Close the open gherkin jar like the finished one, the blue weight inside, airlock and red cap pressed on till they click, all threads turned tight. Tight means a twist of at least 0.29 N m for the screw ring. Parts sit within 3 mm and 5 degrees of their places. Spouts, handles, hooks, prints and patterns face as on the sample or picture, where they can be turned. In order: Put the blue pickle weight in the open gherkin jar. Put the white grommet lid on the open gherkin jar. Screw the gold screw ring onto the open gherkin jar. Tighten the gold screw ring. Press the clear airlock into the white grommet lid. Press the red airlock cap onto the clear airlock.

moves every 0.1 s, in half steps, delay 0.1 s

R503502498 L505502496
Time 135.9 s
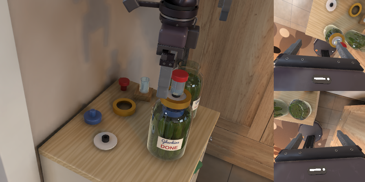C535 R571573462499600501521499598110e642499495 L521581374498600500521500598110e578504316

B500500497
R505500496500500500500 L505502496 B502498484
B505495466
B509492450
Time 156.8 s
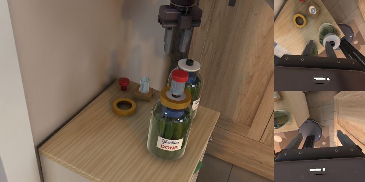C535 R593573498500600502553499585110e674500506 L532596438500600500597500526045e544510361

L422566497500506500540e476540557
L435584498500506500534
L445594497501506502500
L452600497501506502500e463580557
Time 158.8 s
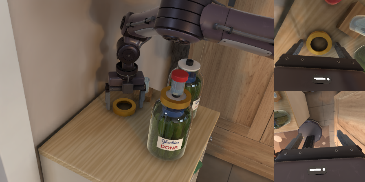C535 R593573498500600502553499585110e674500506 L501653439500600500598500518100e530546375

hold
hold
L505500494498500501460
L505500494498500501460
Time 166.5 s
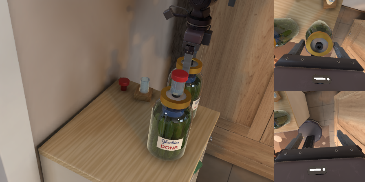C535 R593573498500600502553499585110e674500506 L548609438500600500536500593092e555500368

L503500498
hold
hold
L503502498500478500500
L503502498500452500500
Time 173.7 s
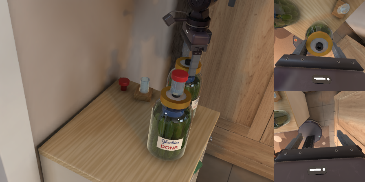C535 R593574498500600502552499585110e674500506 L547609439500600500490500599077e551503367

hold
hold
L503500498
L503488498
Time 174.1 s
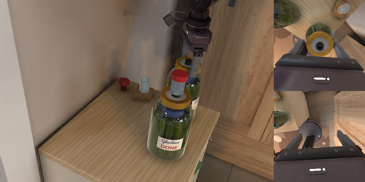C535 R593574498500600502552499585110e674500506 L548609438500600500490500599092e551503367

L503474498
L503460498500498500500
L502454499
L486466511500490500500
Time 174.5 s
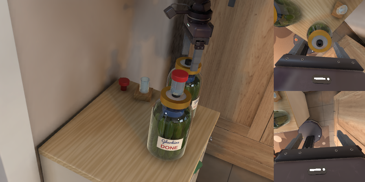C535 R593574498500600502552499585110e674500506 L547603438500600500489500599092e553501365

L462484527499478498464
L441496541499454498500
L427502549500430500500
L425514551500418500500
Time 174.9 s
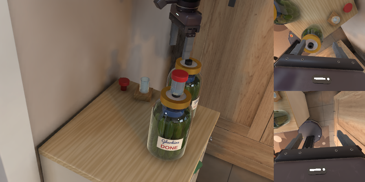C535 R593574498500600502552499585110e673500506 L535599447500600500457500590071e552503372

L430528547500414500500
L443552537500414500500
L457576526501414502500
L472592517501414502500
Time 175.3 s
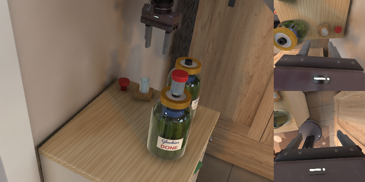C535 R593574498500600502552499585110e674500506 L521609457501600499411501545056e545515383

L483596508500420500500
L491588502500442500500
L499574498501466502500
L502550496501484502500
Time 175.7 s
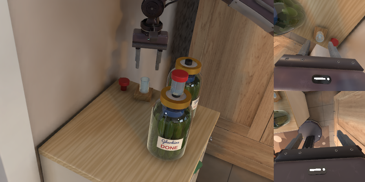C535 R593574498500600502552499585110e674501506 L518626459501600500400501504056e540526387

L504532495
L504516495
hold
hold
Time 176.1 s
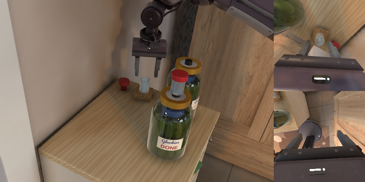C535 R593574498500600502552499585110e674501506 L518632459500600500400500500056e538531388

hold
L505502494
L504510495
L502522496
L504536495
L502548493
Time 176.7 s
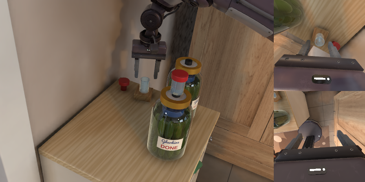C535 R593574498500600502552499585110e674500506 L518636459500600500400500500056e538533389

L502546493
L505534494
L504520495500500500460e504542535
L502510493500500500460e503538530
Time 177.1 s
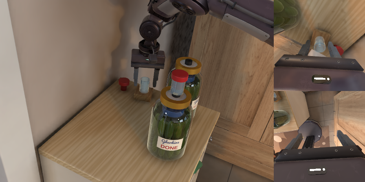C535 R593574498500600502552499585110e674500506 L518643459500600500400500500056e537538390

L504504492500498500460
L505502494
L504502495498500501460
L504500495498500501464
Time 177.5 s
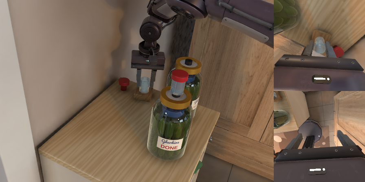C535 R593574498500600502552499585110e674500506 L518643459500600500400500500032e537538390

hold
L502502493
L502496493
L502484493
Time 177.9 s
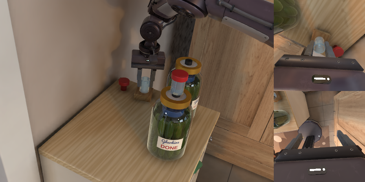C535 R593574498500600502552499585110e674500506 L518643459500600500400500500032e537538390

L507462492499496498500
L513434487499490498500
L518416484500474500500
L522410480500448500500
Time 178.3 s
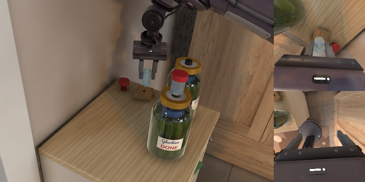C535 R593574498500600502552499585110e674500506 L519631458500600500400500494032e537533388

L527410479499428498500
L528410478499418498500e519462505
L531412478499414498500e533440507
L534412476499412498500e535442506
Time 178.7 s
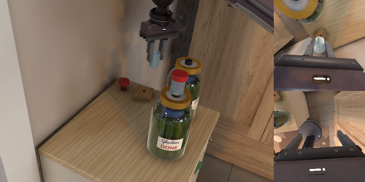C535 R593574498500600502552499585110e674500506 L524611455500600500418500443032e538524380

L538414471499412498500e531454501
L543418467500414500500e536452497
L552434462499418498500e534458494
L561458458499424498500e524470489
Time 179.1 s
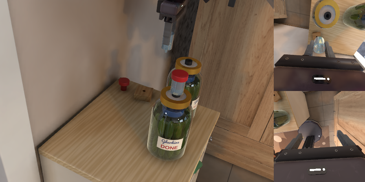C535 R593574498500600502552499585110e674501506 L532592449499600500470500405032e546509373

L564482455499440498500e507490487
L562500456499460498500e494506489
L549512465499478498500
L531516478
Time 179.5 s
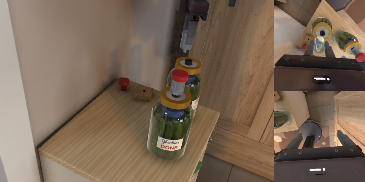C535 R593574498500600502552499585110e674501506 L546589439500600500510500400032e549505362

L519514488
L509510495
hold
hold
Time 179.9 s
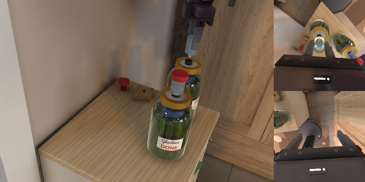C535 R593574498500600502552499585110e674501506 L547591438500600499510499401032e549506361

hold
L505510496
L504522495
L504526495502498499500
L503524498
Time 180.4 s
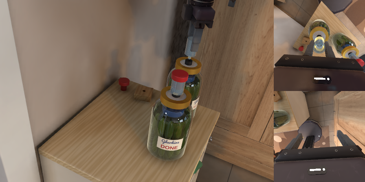C535 R593574498500600502552499585110e674501506 L547594438500600500510499401032e547507361

L505520496500500500500
L505516496
hold
L502504496
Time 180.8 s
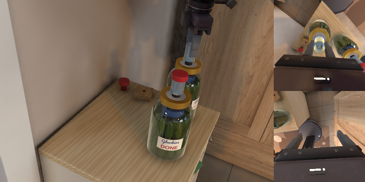C535 R593574498500600502552499585110e674501506 L547597438500600500511500401032e546508362

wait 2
L504506495
L504510495
L504516495
L502520496
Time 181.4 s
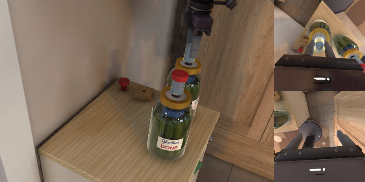C535 R593574498500600502552499585110e674501506 L547597438500600501511501401032e546509362

L502526496
L502532496
L504536495
L502538496
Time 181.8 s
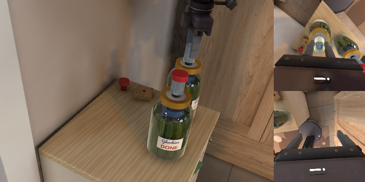C535 R593573498500600502552499585110e673500506 L547598438500600501511501401032e545509362

hold
hold
hold
L504528495
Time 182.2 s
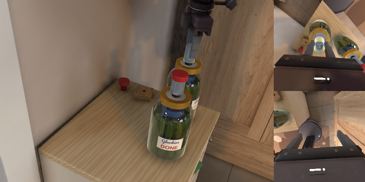C535 R593574498500600502552499585110e673500506 L547598438500600500511500401032e545509363

L504516495500500500515
L504508495
L504502495500500500518e499500521
hold
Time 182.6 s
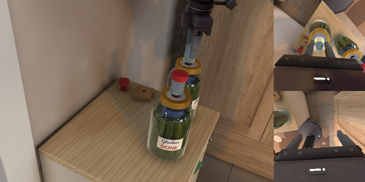C535 R593574498500600502553499585110e673501506 L547598438500600500511500401046e546509362

hold
hold
L505496496
L503484498
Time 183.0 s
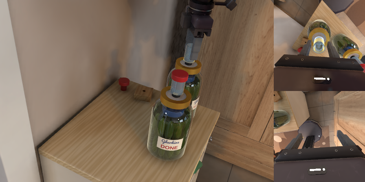C535 R593574498500600502552499585110e674500506 L547598438500600500511500401050e546508362

L504468499
L504452499
L498444501499498498500e523476523
L477454516499488498500e526474540
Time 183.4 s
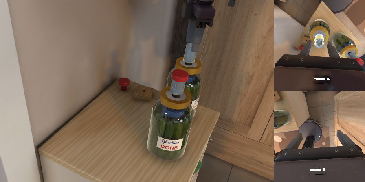C535 R593574498500600502552499585110e674500506 L547589438500600500511500401050e548506361

L452470530500474500512e515488562
L431486541500450500500e498510582
L420500550500430500500e488528598
L420524550500418500500e480544604
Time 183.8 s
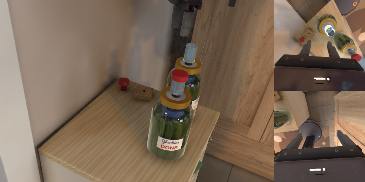C535 R593574498500600502552498585110e673500506 L532583448500600500545500411062e552503370

L426546542500414500500e484548604
L436568535500412500500e479560597
L445580530500412500500e471578593
L453592524500410500500e469592587
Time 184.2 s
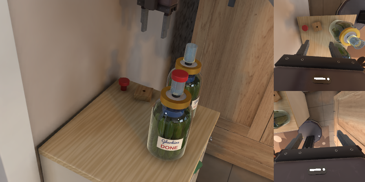C535 R593574498500600502552499585110e674500506 L517595457501600500590499457062e547512384

L459598519498410501500
L465602517498412501500
L468602515500414500500
L475604510500420500500
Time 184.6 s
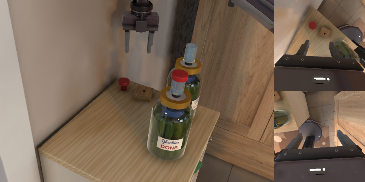C535 R593574498500600502552499585110e674501506 L508613463501600499599499515062e542525391

L482606506497430500500
L488596501497452500500e528596585
L496582495497474500500
L501558489499490498500
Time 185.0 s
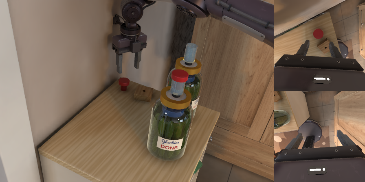C535 R593574498500600502552499585110e674501506 L501633467501600499582500557062e541541400

L508540484499496498500
L514524479
L520516477
hold
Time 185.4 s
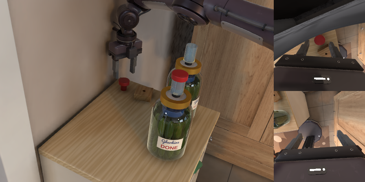C535 R593574498500600502552499585110e674501506 L498638469500600499580500560062e543547405

hold
L528528473498502497500
L529544472
L528554473
L526556475
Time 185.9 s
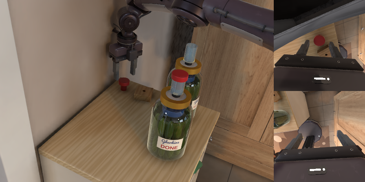C535 R593574498500600502552499585110e674501506 L499642468500600500580500559062e542550404

L527546476
L524532476
L524522476
hold
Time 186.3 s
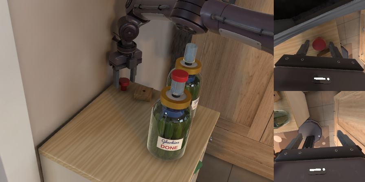C535 R593574498500600502552499585110e674501506 L499648468500600500581500559062e543553405

hold
L525512473498500497460
L525512473498500497460
L525514473498502497460
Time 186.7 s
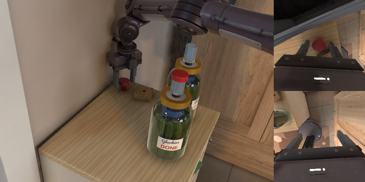C535 R593574498500600502552499585110e674501506 L499649468500600500580500560062e543554405

L526514475
L526514475496502498460
L526512475496500498490
L526510475496500495490
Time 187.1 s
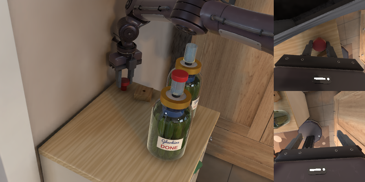C535 R593574498500600502552499585110e674501506 L499649468500600500580500559040e542553405

L529500475496502495490
L533484474
L537458469498502497500
L546438464
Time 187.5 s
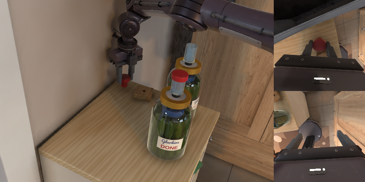C535 R593574498500600502552499585110e674501506 L500643468500600500580500560040e542551404

L553426464496504495500
L554422465495504496500
L551418468495504496500e519454508
L551416471498504497500e524444512
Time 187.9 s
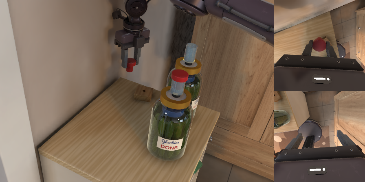C535 R593574498500600502552499585110e674501506 L505621464499600501580500560040e539534392

L549416469e526446510
L548416468e531446511
L544414468e536446510
L542414470e535452509
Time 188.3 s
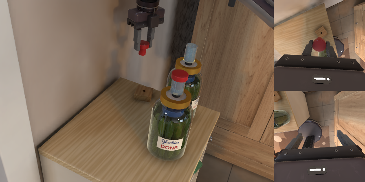C535 R593574498500600502552499585110e674501506 L514603459500600501581500559040e542521386

L548418468e536454505
L555424463e534458499
L562434456e533462490
L572450452e526468482
